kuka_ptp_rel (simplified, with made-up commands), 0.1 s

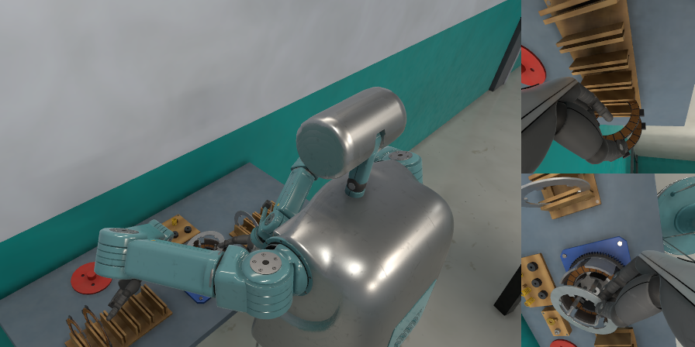R joints 73 18 -115 120 19 -74 -92, 385 6 137, 82 48 -30, -22 -21 -95, 0, tips 15 40 123, 20 51 125, 4 52 124. L joints 85 28 -125 84 64 -92 15, 414 360 125, -36 90 -22, -50 1 87, 20, tips 15 -23 124, 15 -72 125, 6 -44 74. Torso joints 418. Base. Camera -261 653 1142, 50 -61 -62, -72 -69 9

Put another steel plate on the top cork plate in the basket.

R: PTP_REL {A1 0.02, A2 -0.02, A3 0.01, A4 -0.14, A5 0.04, A6 0.12, A7 -0.04}
L: PTP_REL {A1 0.03, A2 0.07, A3 0.00, A4 0.03, A5 -0.02, A6 0.00, A7 -0.04}
L: GRIP(20.3)
